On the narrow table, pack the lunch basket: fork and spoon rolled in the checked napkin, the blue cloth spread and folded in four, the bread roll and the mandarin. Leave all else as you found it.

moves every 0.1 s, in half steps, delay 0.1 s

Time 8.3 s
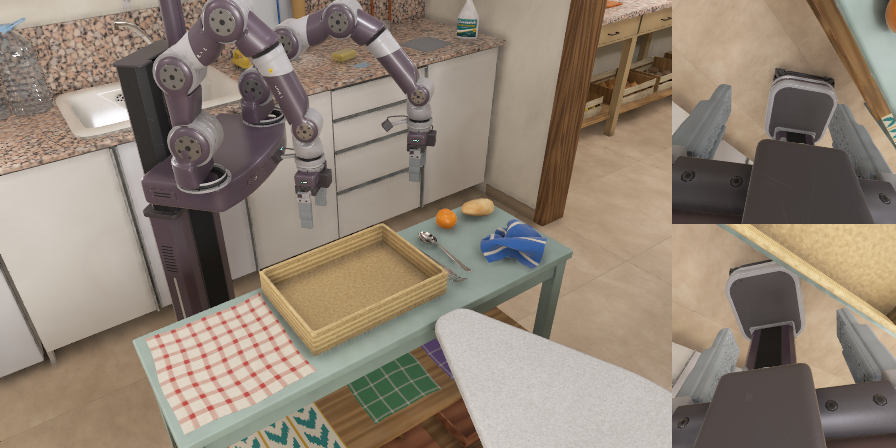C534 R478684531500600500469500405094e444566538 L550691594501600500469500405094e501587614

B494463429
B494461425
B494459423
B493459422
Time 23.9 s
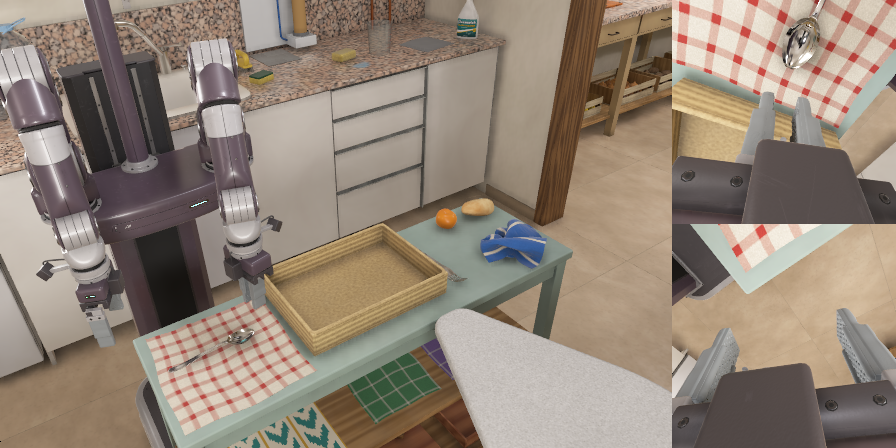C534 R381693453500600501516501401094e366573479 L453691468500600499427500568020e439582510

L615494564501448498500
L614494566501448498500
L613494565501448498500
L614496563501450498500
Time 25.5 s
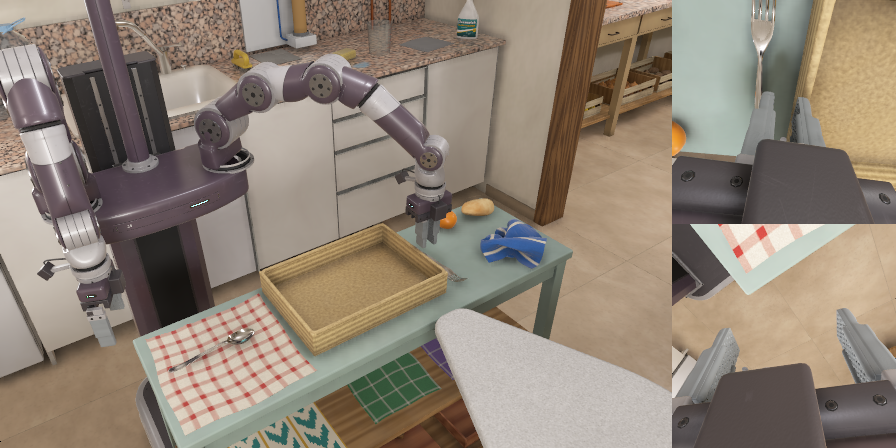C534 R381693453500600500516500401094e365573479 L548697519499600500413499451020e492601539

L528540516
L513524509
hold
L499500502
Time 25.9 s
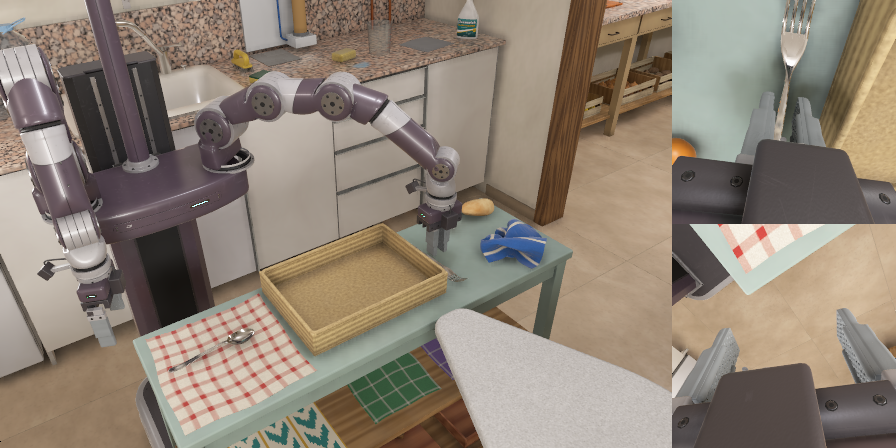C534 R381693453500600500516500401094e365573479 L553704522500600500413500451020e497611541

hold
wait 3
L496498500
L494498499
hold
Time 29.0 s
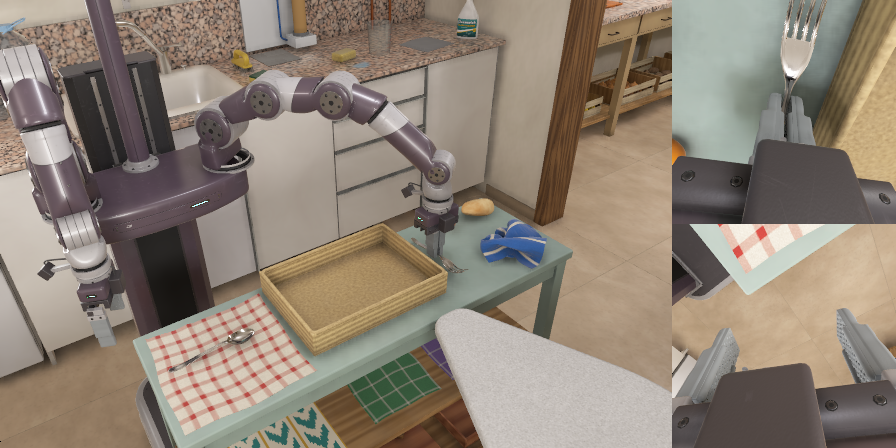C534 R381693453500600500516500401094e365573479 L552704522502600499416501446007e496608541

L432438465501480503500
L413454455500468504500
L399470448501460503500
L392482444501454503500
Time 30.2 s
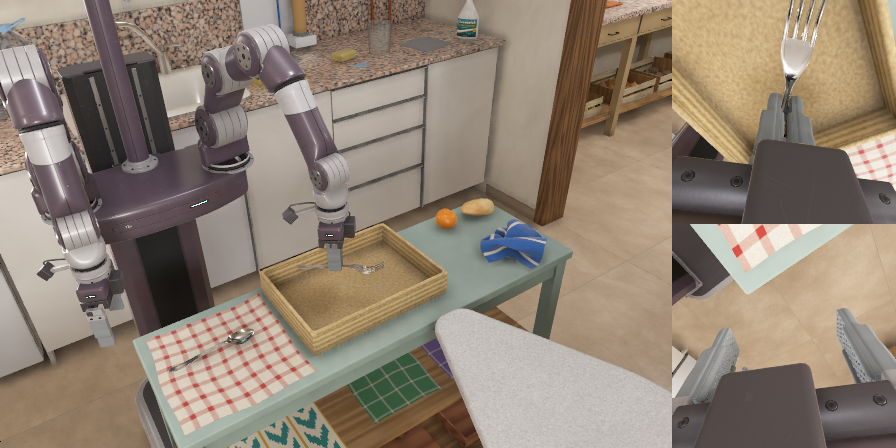C534 R381693453500600500516500401094e366573479 L487689486501600500496501400007e457579521

L391504441499462502500
L390506443499462502500
L390506443499462502500
L391506441500464500500
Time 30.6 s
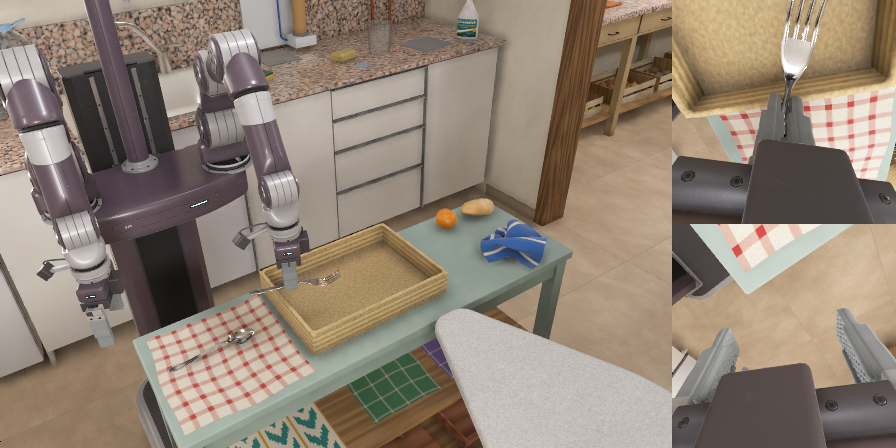C534 R381693453500600500516500401094e366573479 L463690473500600501525500403007e444580514

L395506441498466499500
L400512446497468501500
L413524455499476502500
L430538461499484502500
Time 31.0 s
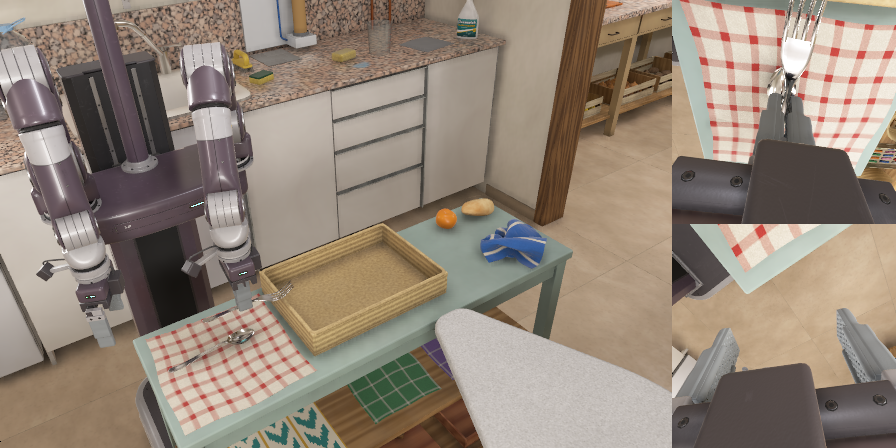C534 R381693453500600500516500401094e366573479 L443692462501600500546500411007e435583508

L446550470
L457558478
L470556484
L479548489
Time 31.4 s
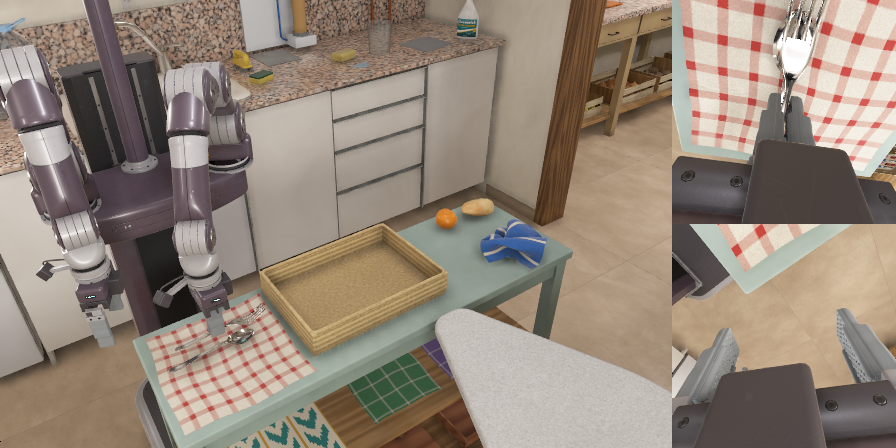C534 R381693452500600500516500401094e366573479 L430702455500600501553501415007e428593500

L487532495
L496518500
L499508502
hold
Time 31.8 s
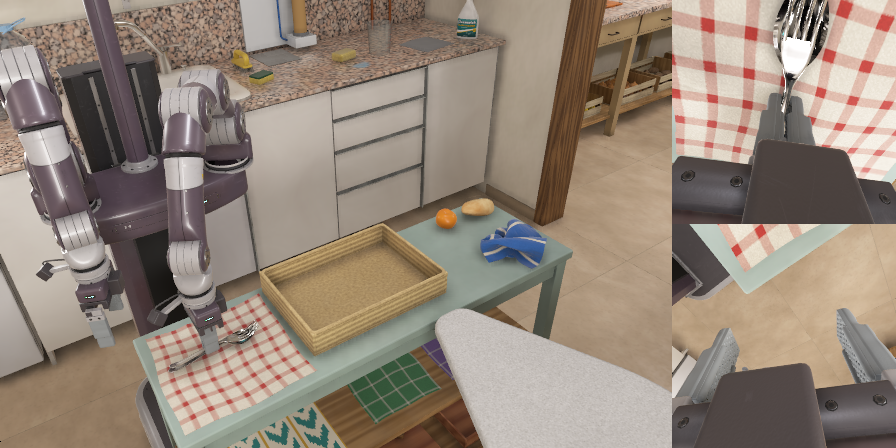C534 R381693452500600501516500401094e366573479 L427710453500600500552500415007e426599497

hold
hold
R501498503500500500460 L501498503500498500510
R501498503500500500460 L501498503500498500509
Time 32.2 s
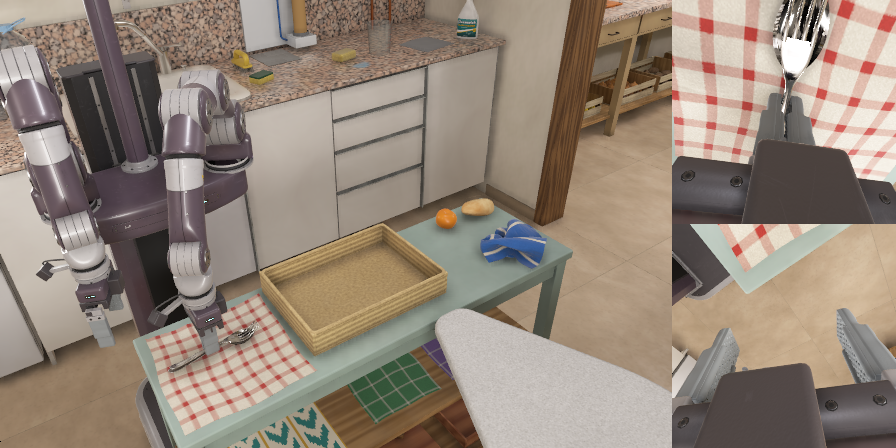C534 R381693453500600501516501401092e366573479 L427711453500600500553500415007e426599497

R499498502500500500460
R499498502500500500478
hold
hold
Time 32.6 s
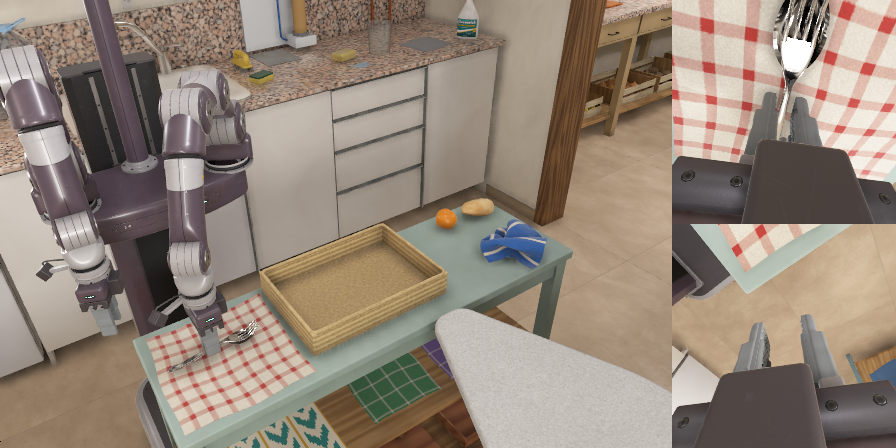C534 R381693452500600501516501401032e365573479 L427711453500600500553500415016e426599497

L499494502
L499486502
L502474505498508499500
L505464512498518499500
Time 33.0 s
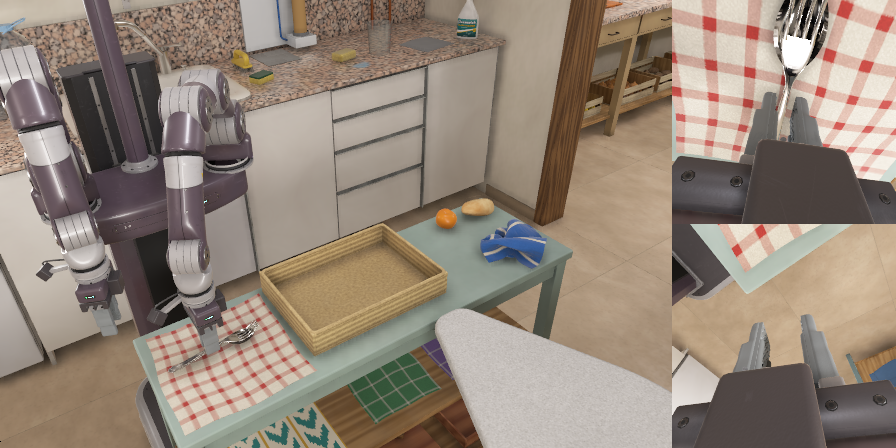C534 R381693452500600501516501401032e365573479 L427708453500600500551500414016e426597498

R501498503 L513464523500536500500
R503498504 L522470536502562501500
R504500505500498500500 L524478544502582501500
R508502506498494499500 L525486547500592500500
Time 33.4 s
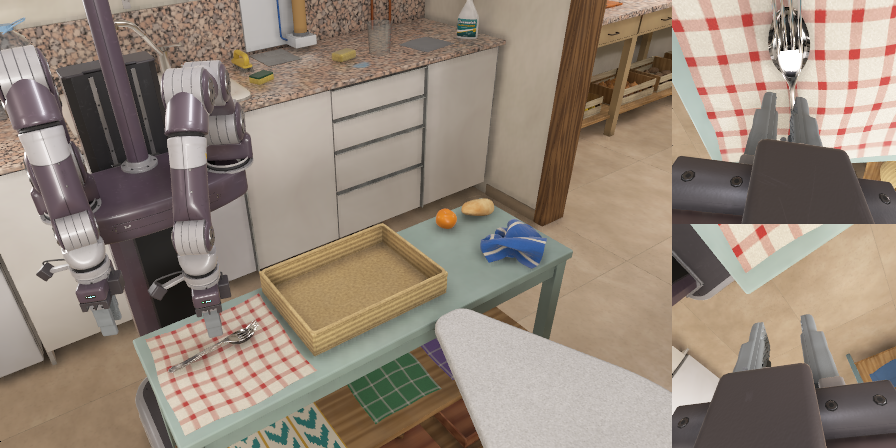C534 R381693453500600501517501401032e366573479 L431701460500600500509500400016e429589503

R513504509498490499500 L524492546500594500500
R519504512500488500500 L522496545502596501500
R520506510500486500500 L521498542502598501500
R520506510498486499500 L521500542502598501500
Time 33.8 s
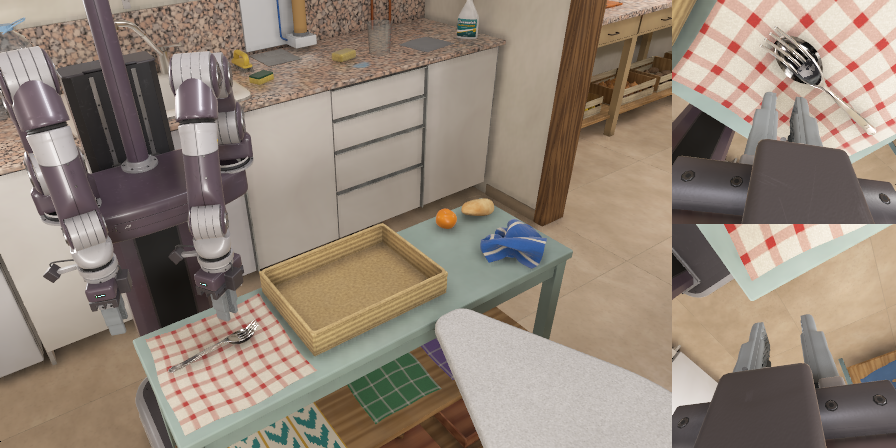C534 R384695454500600501524500403032e368574480 L436700468500600499447499415016e431586507

R520506513498486499500 L519500541500596500500
R522508514500486500500 L520498540500596500500
R522510514500486500500 L516502538500598500500
R524514515500486500500 L513506536500598500500
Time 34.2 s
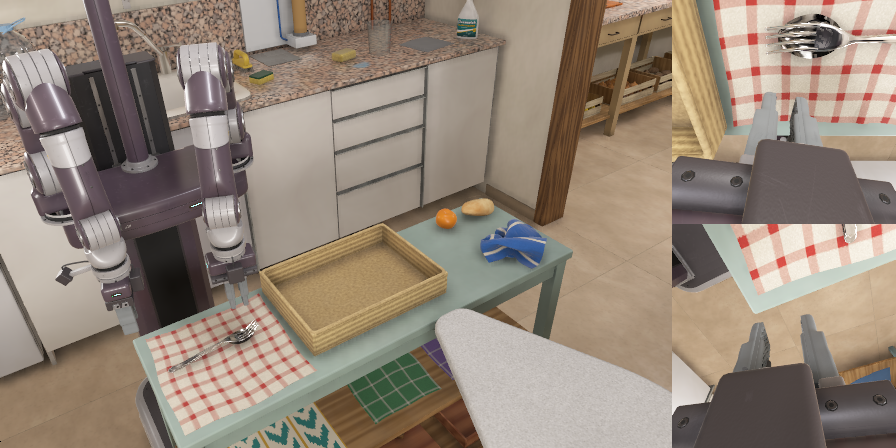C534 R389697457500600500535500406032e371575480 L440701477500600499404500473016e434583511

R528516516500484500500 L512508533501598498500
R530518516500484500500 L511510531501596498500
R528518515500486500500 L508510529502594501500
R526518516499486497500 L508510529502592501500
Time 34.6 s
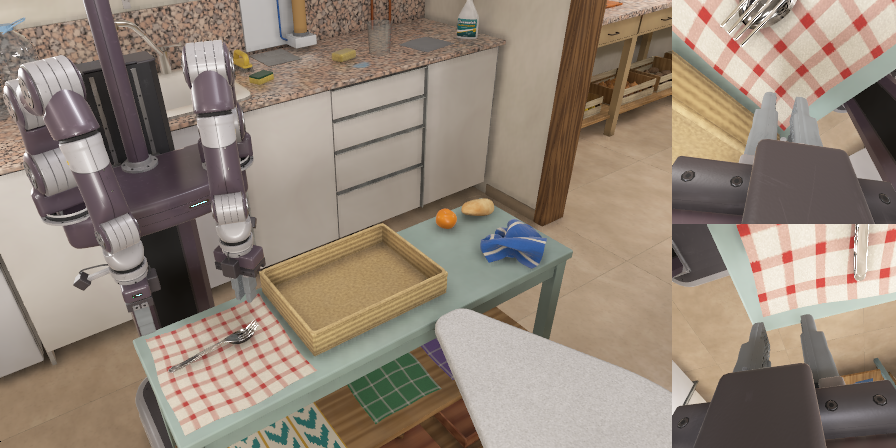C534 R396701460499600500547500412032e378579480 L443703484500600500416500554016e437583513

R521514515499488497500 L506508523500576500500
R515510510500492500500 L503504515498554499500
R509504505500496500500 L501502512500530500500
R503500504 L502500505500512500500
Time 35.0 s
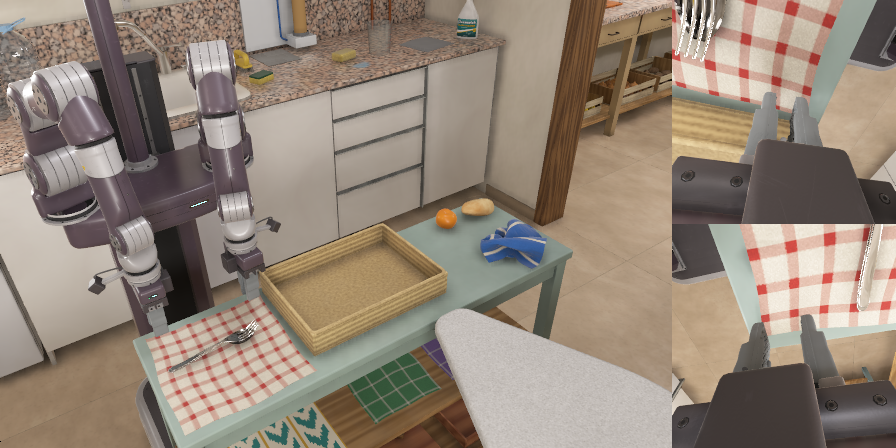C534 R400704462500600500552500415032e381581480 L444705488500600499445501583016e438583513

L499500502
hold
L499498502
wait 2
L502498501
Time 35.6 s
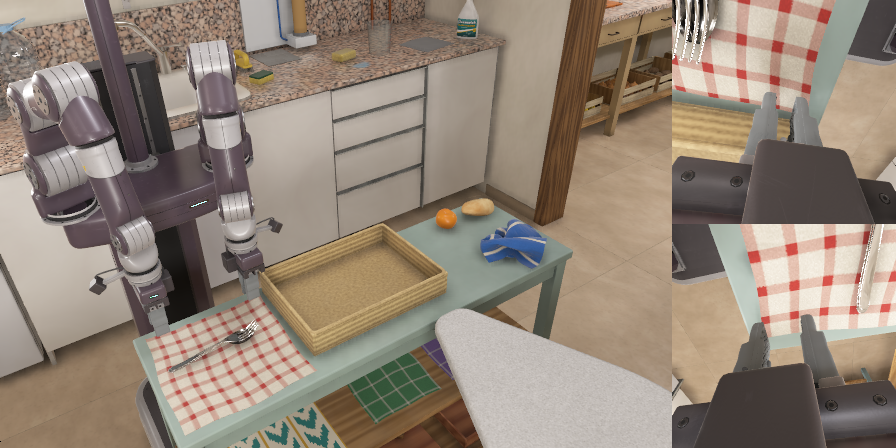C534 R400704462500600500552500415032e381581480 L444705488500600500447500585016e438583513

hold
L501500503
hold
hold
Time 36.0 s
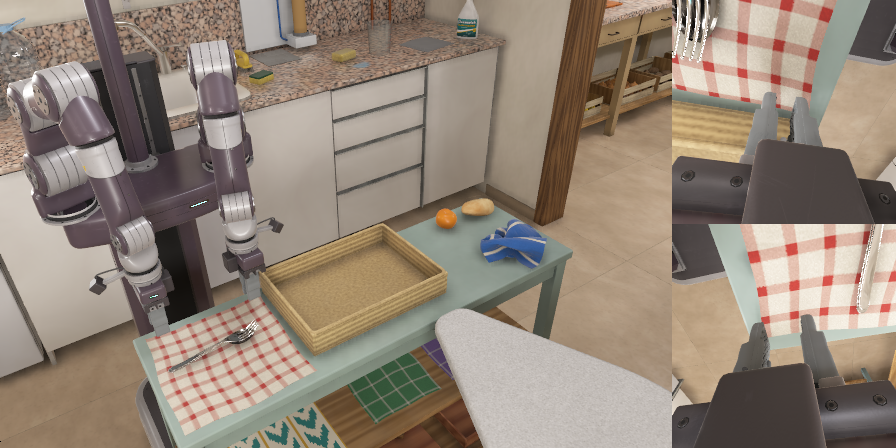C534 R400704462500600500552500415032e381581480 L444705488500600500447500585016e438583513

R500512500 L497510501500500500516
R500528500 L496524503
R500538500500498500500 L497536501
R500540500 L497542501
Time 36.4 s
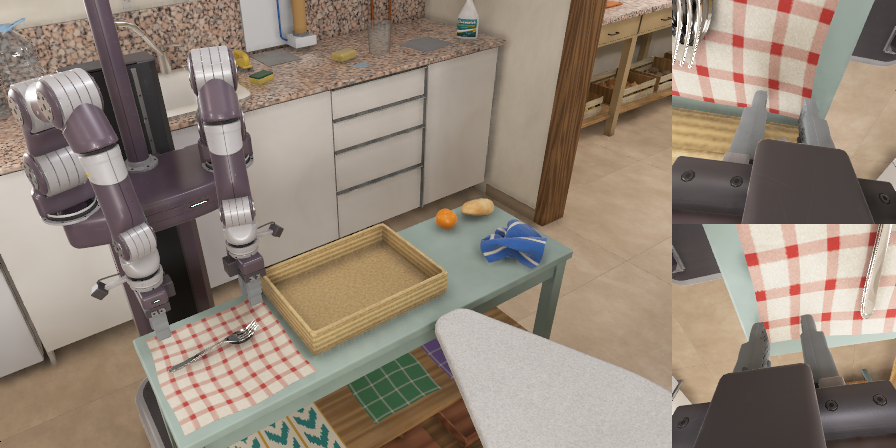C534 R400708462500600500553500415032e383584479 L444709488500600500447500585032e438585512

R497530501 L498532504
R499518502 L498516504500502500500
L498508504
R500500500
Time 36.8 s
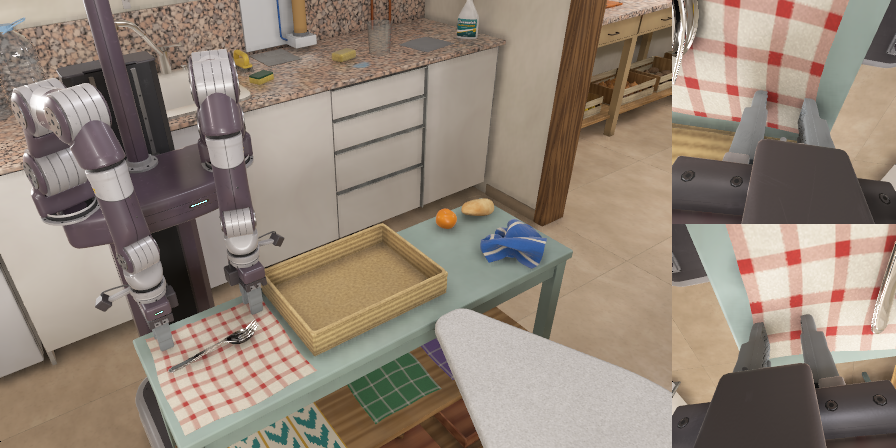C534 R400714462500600500553500415032e386590476 L444714488500600500447501585032e439590508

hold
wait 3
R502498501
hold
hold
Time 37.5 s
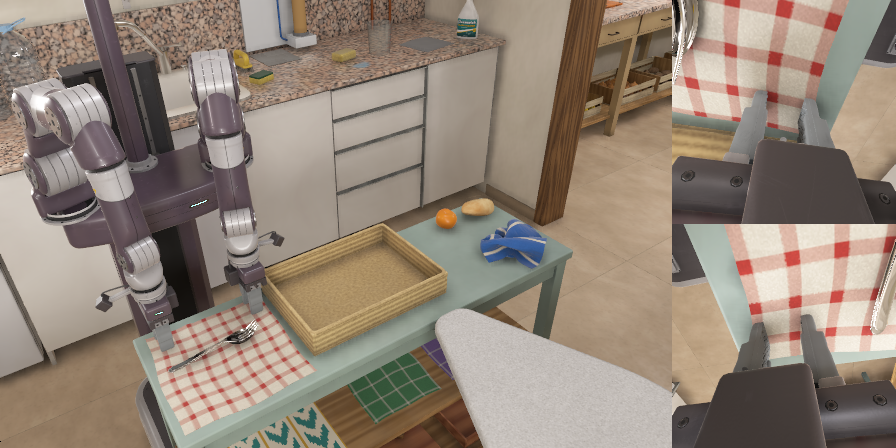C534 R400714462500600500553500415032e386590476 L444714488500600500447500585032e439590508

hold
R500502500 L498506504
R500504500 L498504504
hold
R499502502
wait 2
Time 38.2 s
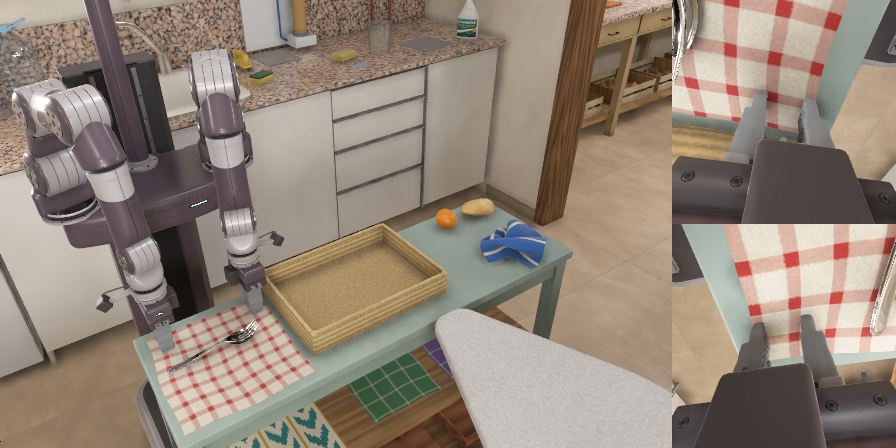C534 R400715462500600500553500415032e386590476 L444714488500600500447500585032e439590508

R502502496500500500490 L504504497502500501490
R505502491500500500490 L505504494502500501490
R506502489500500500490 L507504490500500500490
R507502490500500500490 L507504490500500500490
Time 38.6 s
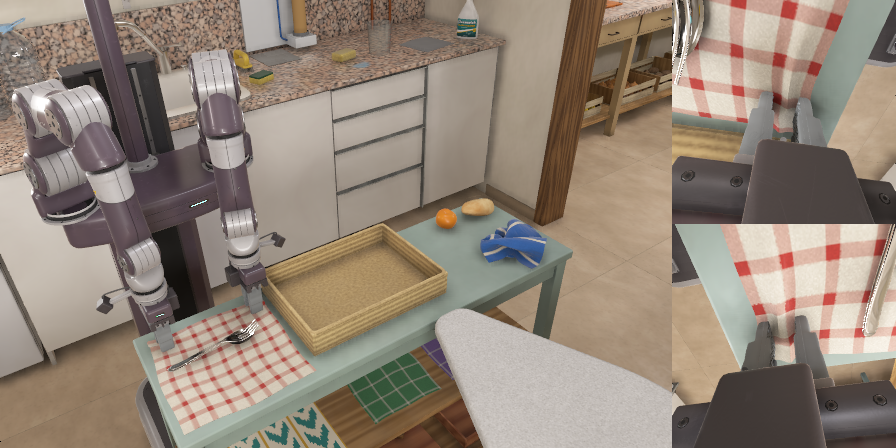C534 R401715460500600500553500415012e386590475 L445714487500600500447500585021e439591508

R504502493500500500494 L505504496500500500491
R499502497500502500494 L503504499500498500494
R499498502 L500500500
R501496503500500500500 L499498502
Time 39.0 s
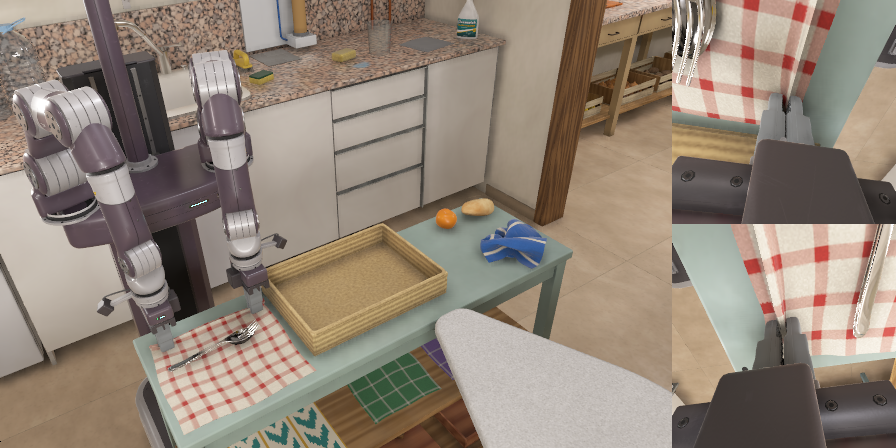C534 R402715459500600500553500415007e386591474 L446714486500600500447500585005e440591508

hold
hold
hold
hold
hold
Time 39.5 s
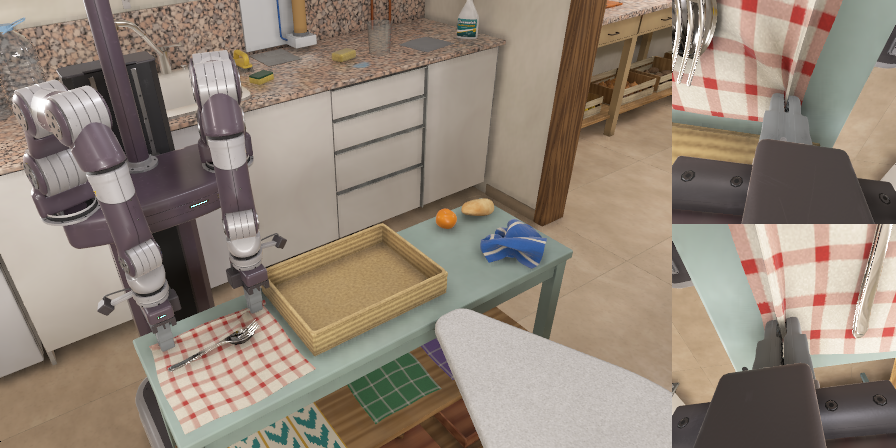C534 R402714459500600500553500415007e386590475 L445714486500600500447500585003e440591508

L499500502
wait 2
R503486495 L502488496
R506472488 L506476488500502500500
R514460473 L514462473
R522452457 L522454457
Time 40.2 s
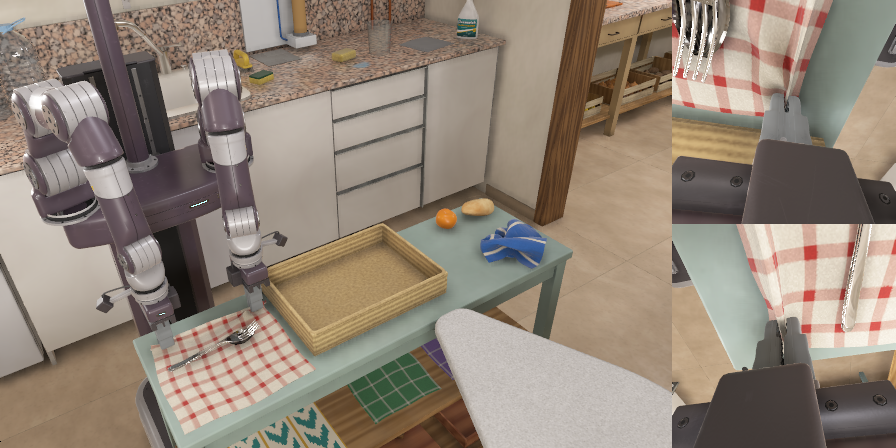C534 R403710457500600500553500415007e385588475 L447710484500600500447500585002e440589509

R528462445 L528468445
R533482436 L532490438
R532510438 L533516441
R528530447 L529534448
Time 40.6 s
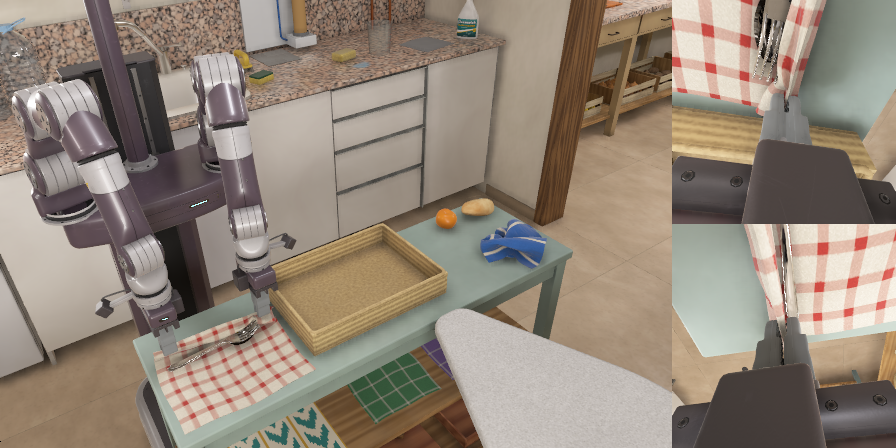C534 R410704444500600500553500415007e384587473 L453705471500600500448500585002e442588508

R518532464 L518534464
R510524480 L509526482
R503512495 L503514495
hold
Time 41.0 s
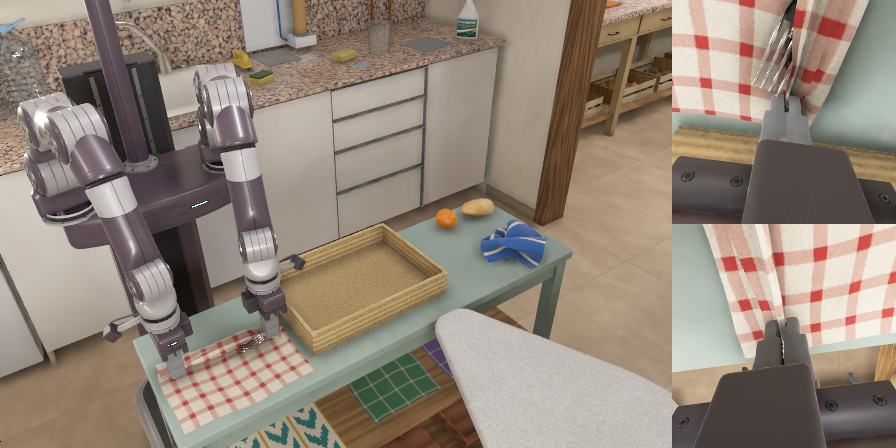C534 R414711437500600500553500415007e388595466 L457712464500600500448500585003e445598501

hold
hold
hold
R499498502500502500517
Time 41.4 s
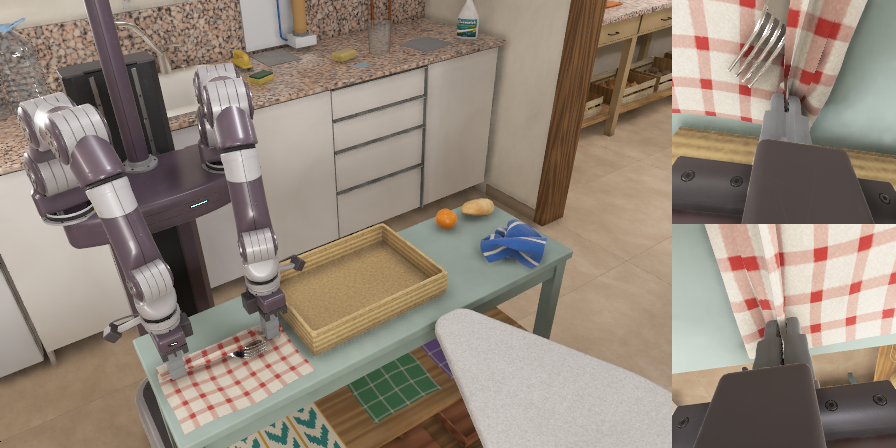C534 R414711437500600500553500415007e388595466 L457713464500600500448500585003e445598501

R499498502
hold
hold
R499496502
R500484500
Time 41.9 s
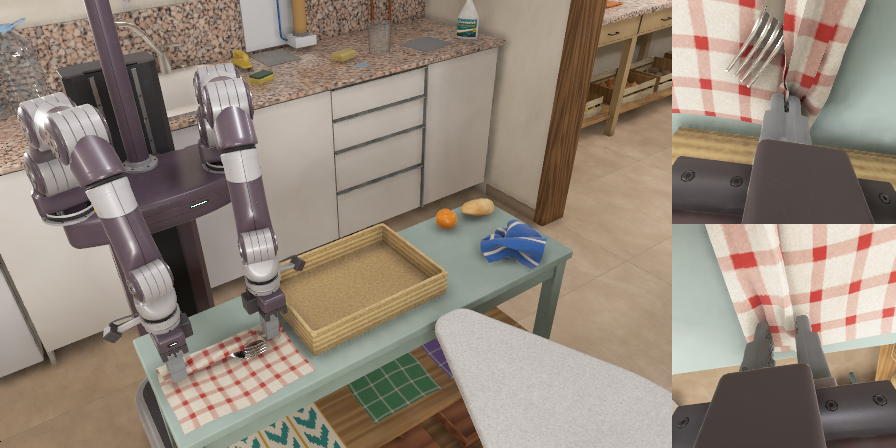C534 R414711437500600500552500415024e388595466 L457713464500600500448500585002e445598501

R499466497496500498500
R498446486487500491500
R498432470476500481500
R497438458464498474500
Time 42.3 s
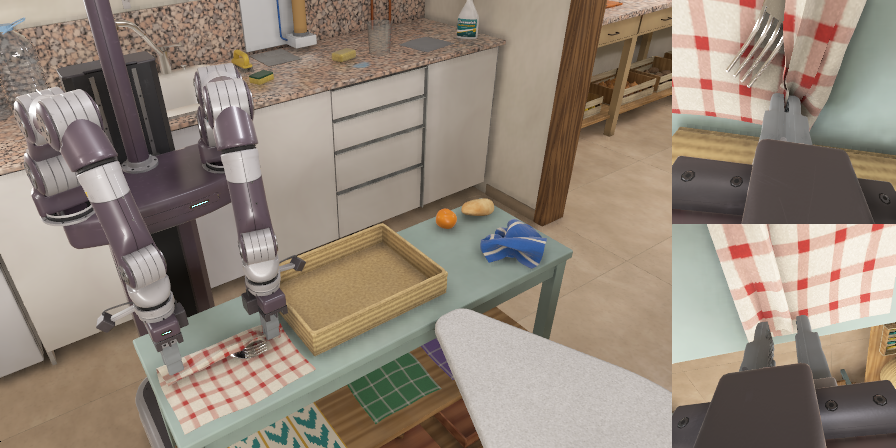C534 R414702434505600493552491415024e385589469 L457713464500600500448500585002e445598501

R496448446451496468500 L499498502
R501460455453492469500
R503476472462488478500
R501486480466486483500
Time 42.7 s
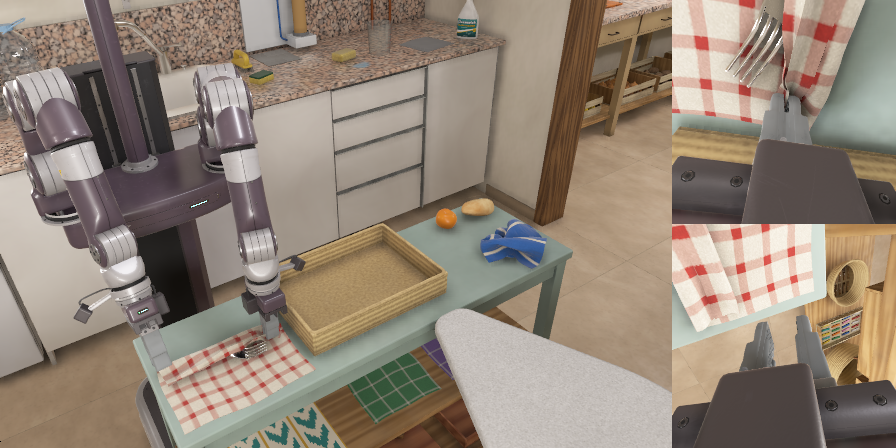C534 R414692424528589463550454427024e375582476 L457713464500600500448500585002e445598501

R499488484467486485500
R501490485466476487500
R506492489455452490500
R504494500449434494500
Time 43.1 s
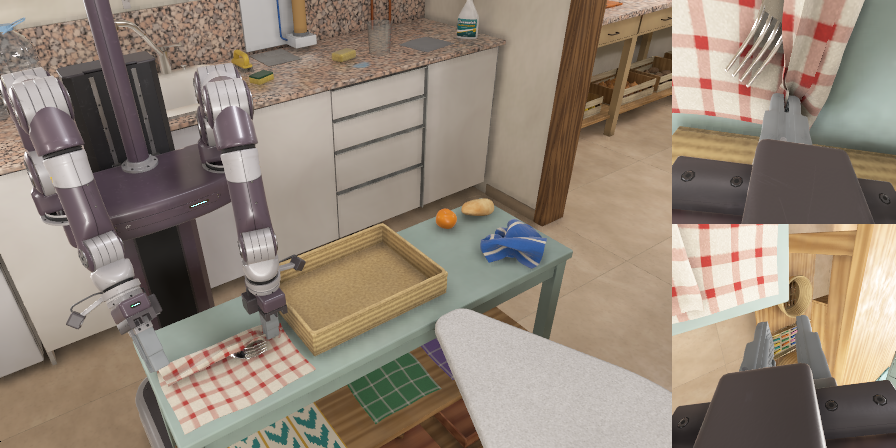C534 R415689420549569447557429459024e368588480 L457713464500600500448500585002e445598501

R501494512449424498500
R499498520447420502500
R496500525447420502500
R492502528447422502500
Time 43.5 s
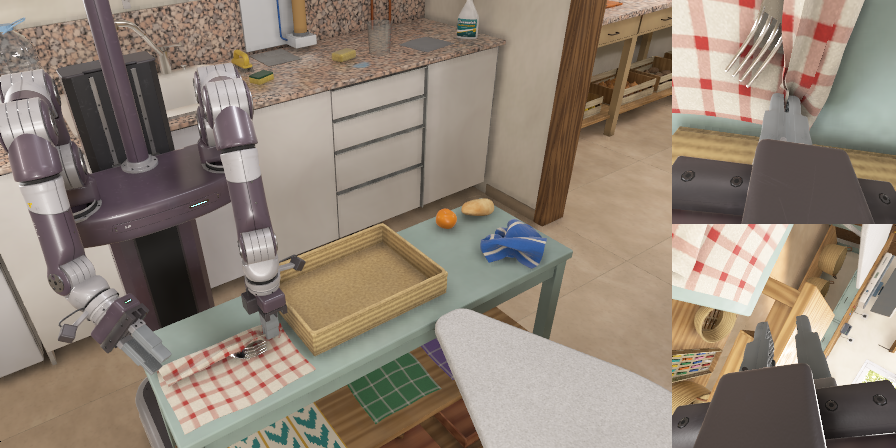C534 R414689424577551461562426526024e360595472 L457713464500600500448500585002e445598501

R492502528445424497500
R492502528445424489500
R493502530444426482500
R495504531445428476500
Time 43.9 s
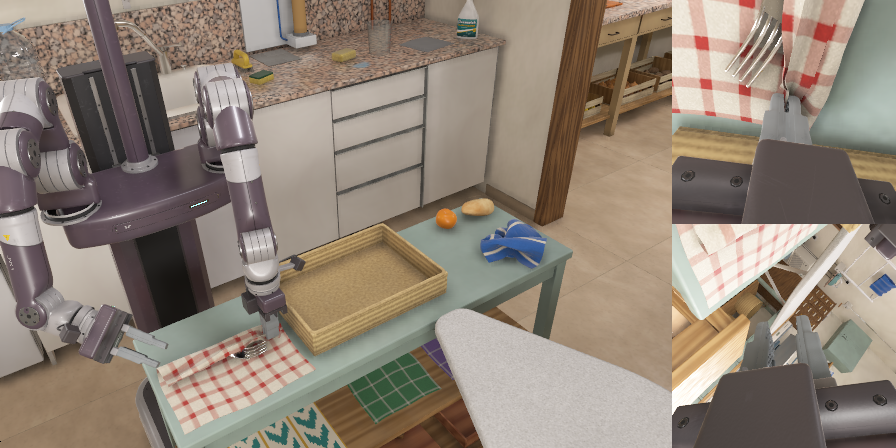C534 R413689430594534493525447581024e354606463 L457713464500600500448500585002e445598501

R495504531446430470500
R495506531450432465500
R498508535458434460500
R499508533467444460500
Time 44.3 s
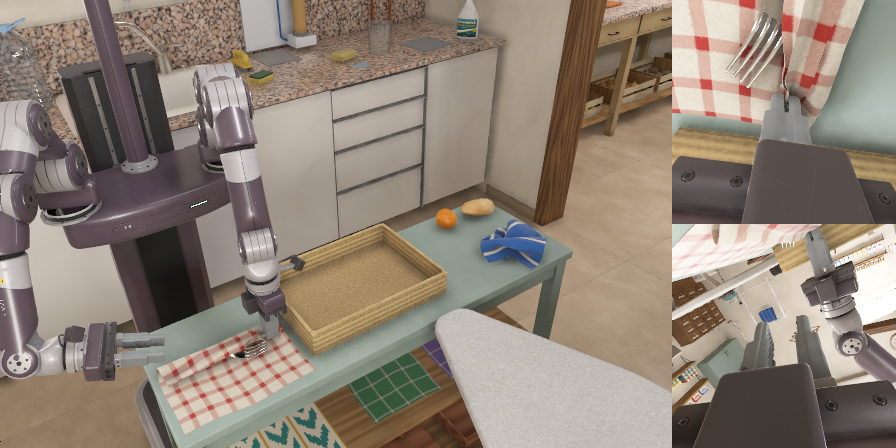C534 R412691437593513534468483593024e353624454 L457713464500600500448500585002e445598501

R499506524477460470500
R501502516487476482500e508562511 Le502502496
R500500509496490491500
hold
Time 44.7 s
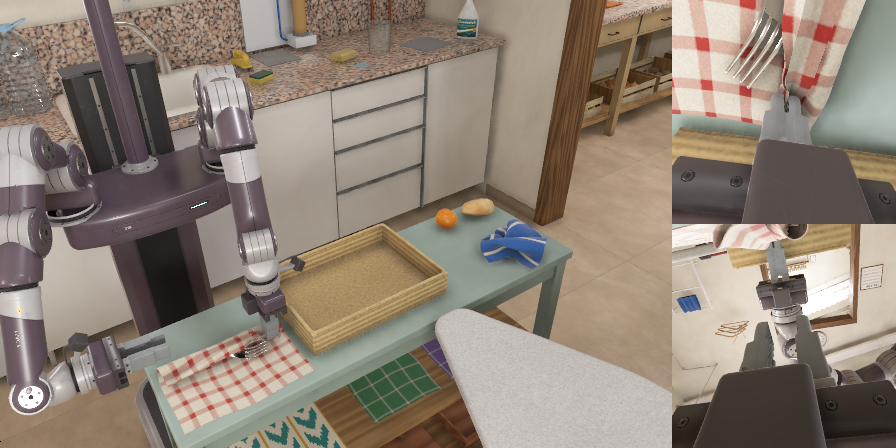C534 R411692440585504552448500585024e355635453 L457713464500600500448500585002e445598501

hold
hold
R502498501
hold
R504496502
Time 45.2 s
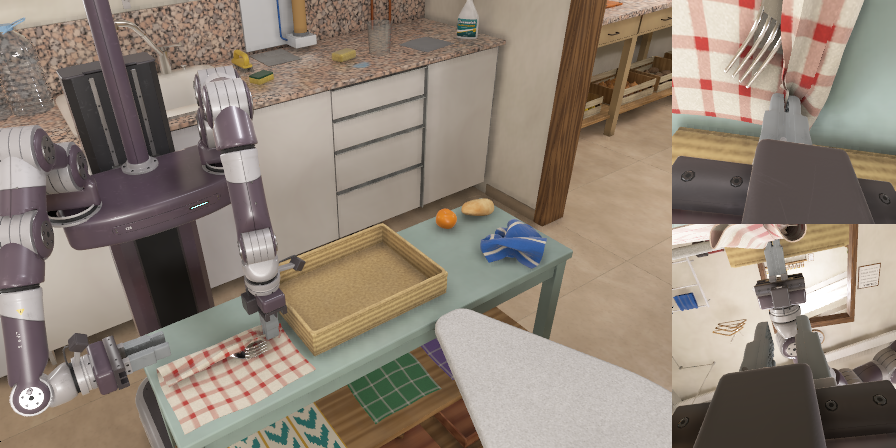C534 R411692440585504552448500585024e355637454 L457713464500600500448500585002e445598501

hold
hold
R505508507500500500540 L501496503
R511518510500498500540 L500490504
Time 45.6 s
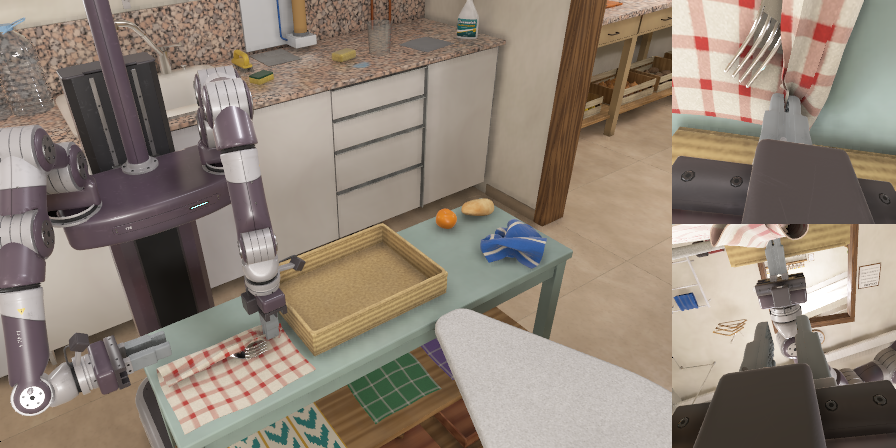C534 R412692440585504552448500585024e355637454 L457713464500600500448500585002e445597501

R517534515499498502540 L500486504
R520546517497500501512 L497484505
R520552517 L497482505
R516550513500500500500 L499482506
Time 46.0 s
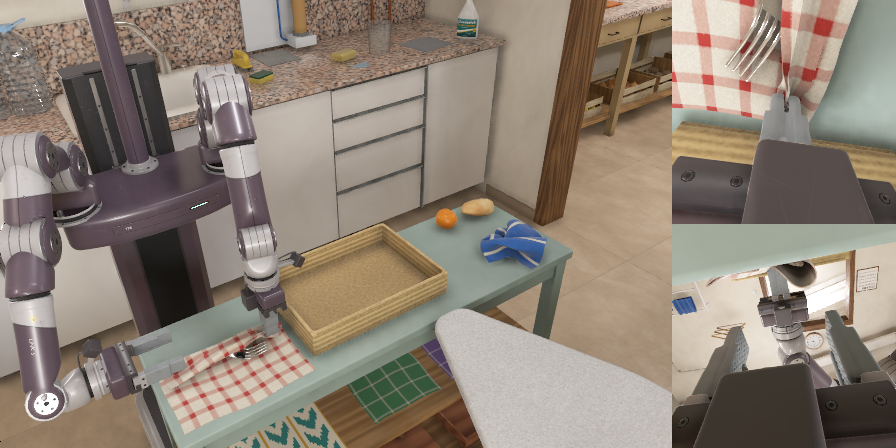C534 R415699443585504553447500585074e357643454 L457710464500600500448500585002e445596502

R509538509 L499486506
R505524507 L498490504
R503510504
R501502503
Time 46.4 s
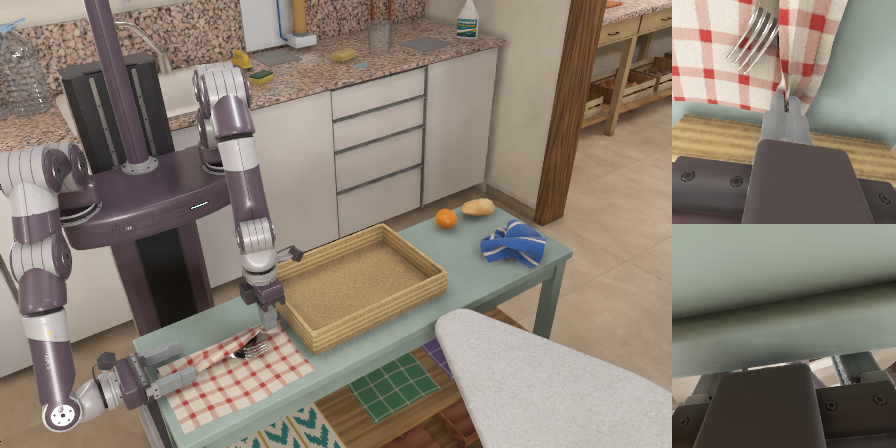C534 R418709445584504553447500585074e359651454 L456707465500600500448500585002e444593504

hold
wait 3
R498498504
hold
R499498502
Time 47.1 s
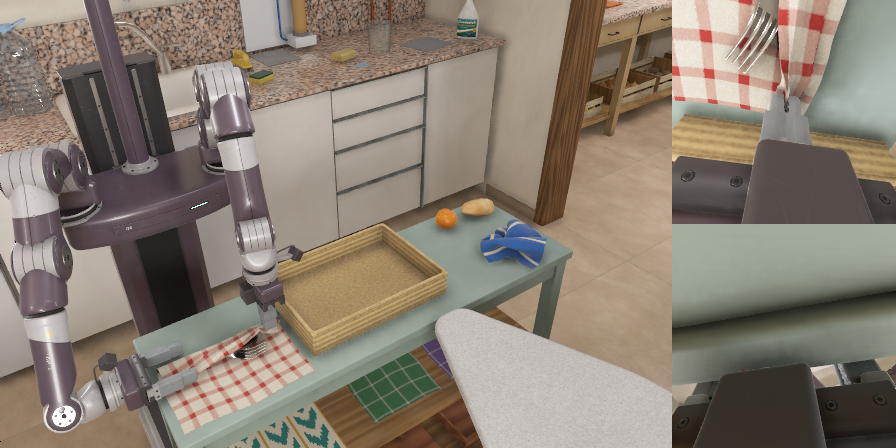C534 R417709445585504553447500585074e359651454 L456707465500600500448500585002e444593504

hold
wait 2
R499502502
R499504502
R501506503
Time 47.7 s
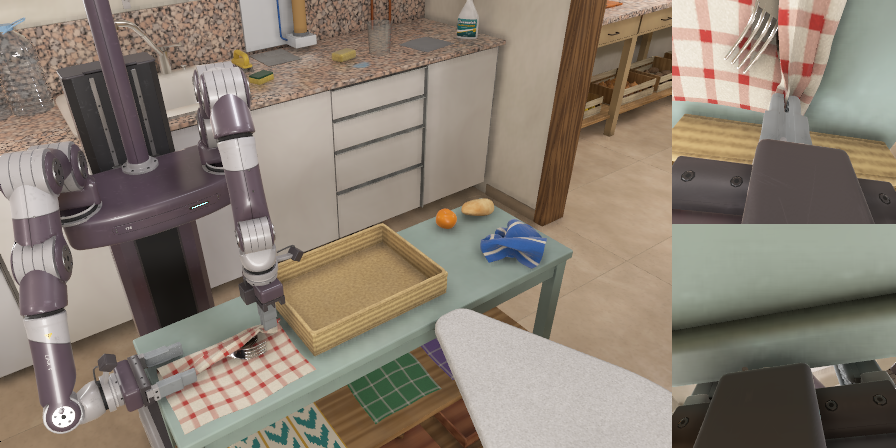C534 R417710445585504553447500585074e359652454 L456707465500600500448500585002e444593504

R501506503
R499506502
R499506502
R501506503
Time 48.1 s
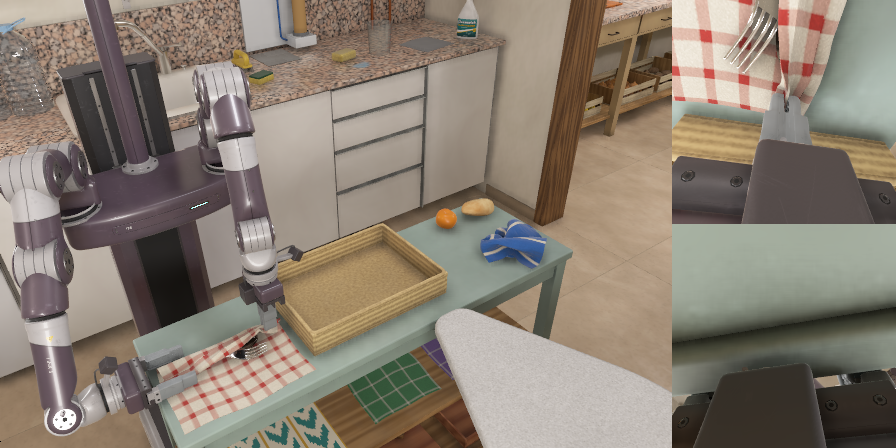C534 R417711444585504553447500585074e359653454 L456707465500600500448500585002e444593504

R501498503
hold
hold
hold
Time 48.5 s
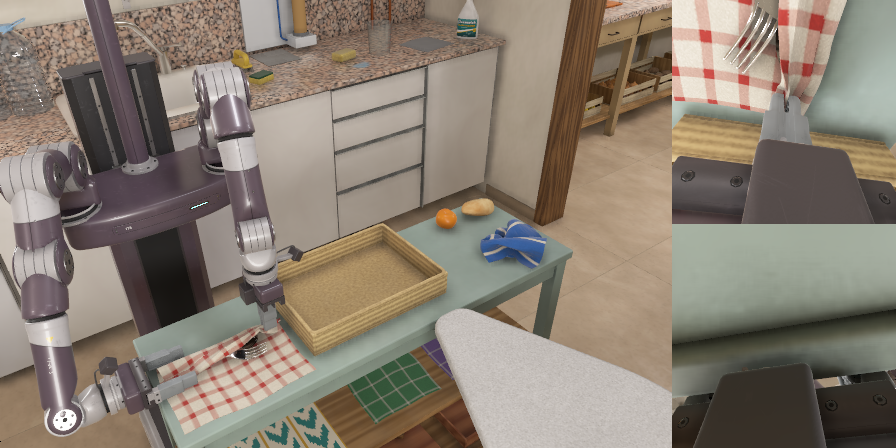C534 R417711444585504553447500585074e359653454 L456707465500600500448500585002e444593504

hold
hold
R500498504500500500460
R499498506500500500460
R497496505500500500460
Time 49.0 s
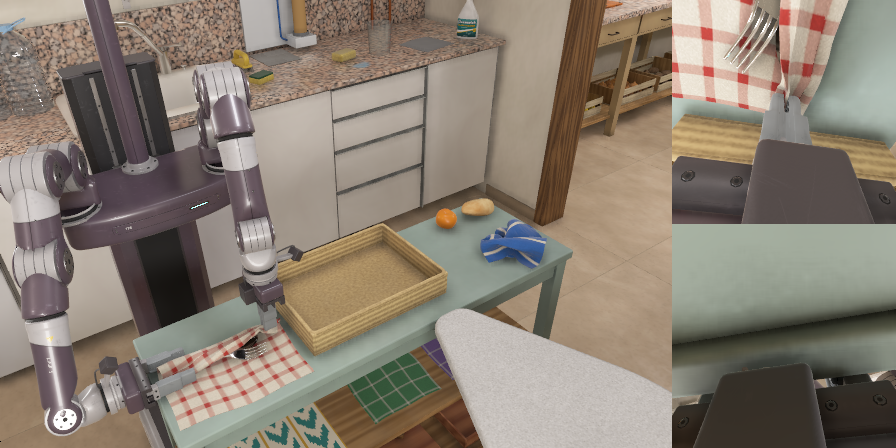C534 R417711445585504553447500585034e359653454 L456707465500600500448500585002e444593504

R498496504500500500490
R498498504500500500490
R498498504500500500491
R500498504500500500491
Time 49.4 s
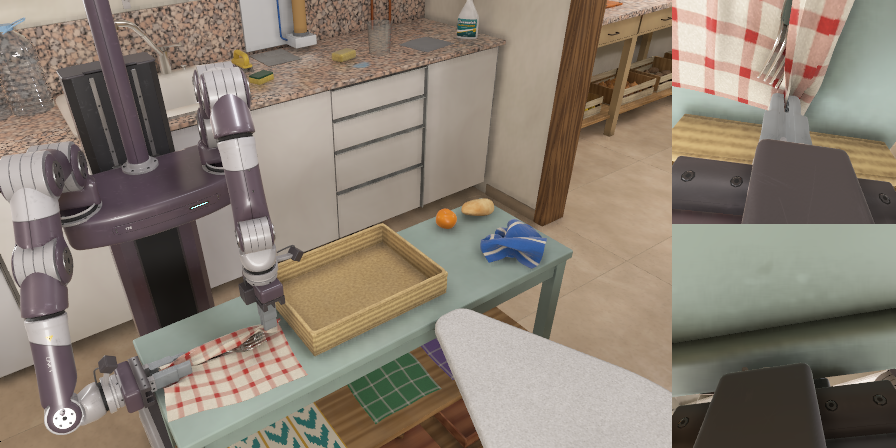C534 R417711445585504553447500585017e359653454 L456707465500600500448500585002e444593504

R500498504499500502491
R498498504499500502494
R499498502500500500494
R501498503500500500495
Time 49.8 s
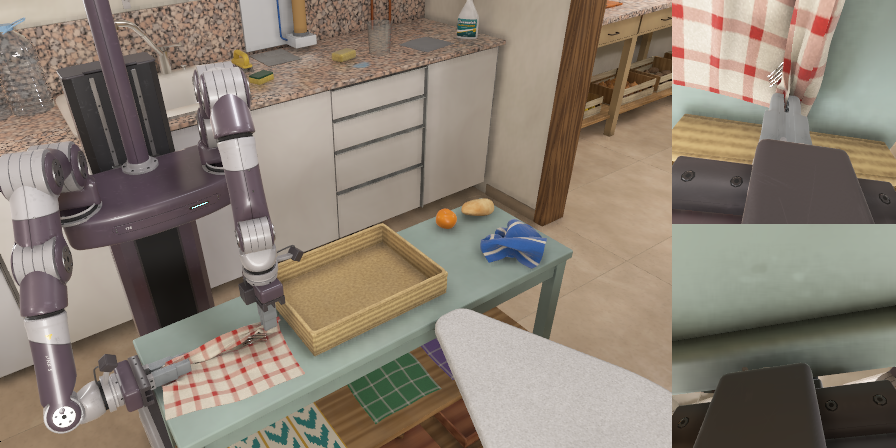C534 R417711445585504553447500585010e359652454 L456707465500600500448500585002e444593504

R501498503500500500495
R499498502500500500495
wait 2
L503498499
L505500494
L509502487
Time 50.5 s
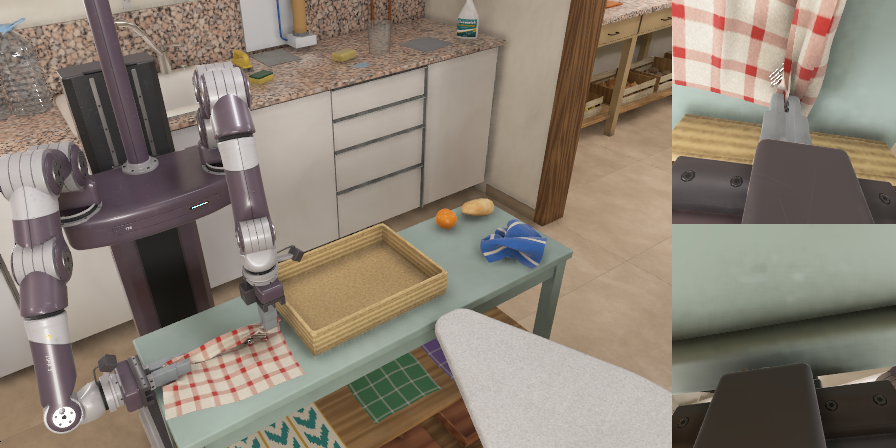C534 R417711445585504553447500585010e359652454 L457707464500600500448500585002e445594503

L511506483
L511514488
L510518489
L506516492
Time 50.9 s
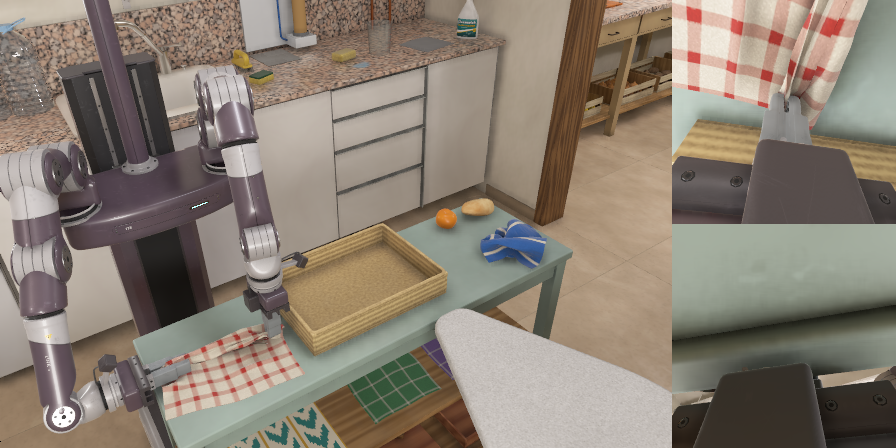C534 R417711445585504552448500585010e359652454 L459709461500600500448500585003e446596502

L504514497
hold
hold
L501504503
hold
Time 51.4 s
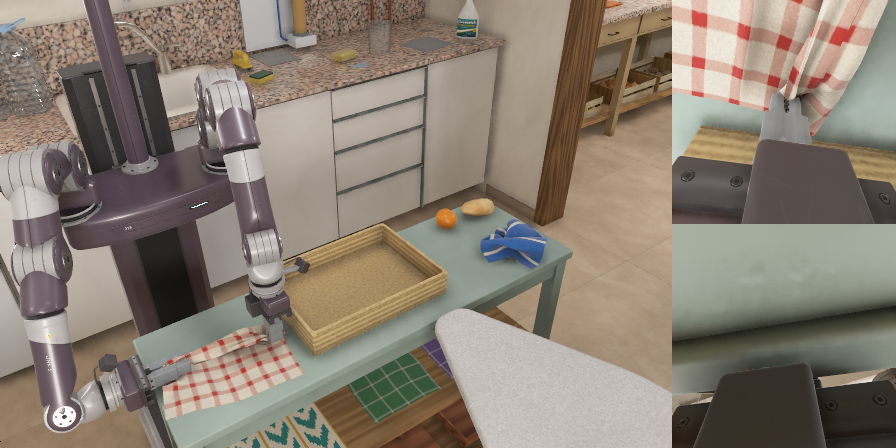C534 R417711445585504553447500585010e359652454 L459711460500600500448500585003e447599500

L501498503500500500500
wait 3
L499498502500500500500
hold
L501500503
